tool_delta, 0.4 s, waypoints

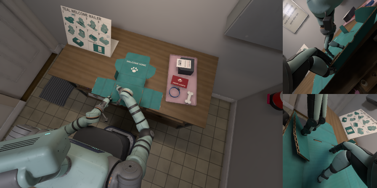R -154 985 345, 0 100 3, -58 -2 81, 80, tips 8 -7 104, 17 83 106, 2 88 104. L -222 946 264, 12 93 35, -39 37 -84, 10, tips 13 -28 104, 17 -50 105, 4 -51 105. Base. Camera 1797, 1 95 32, 100 -1 0

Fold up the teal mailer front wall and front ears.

R516501511502501505485t505509503i500496501m502494502 L486508498500502505494t499497499i500503499m500501500 B500500500
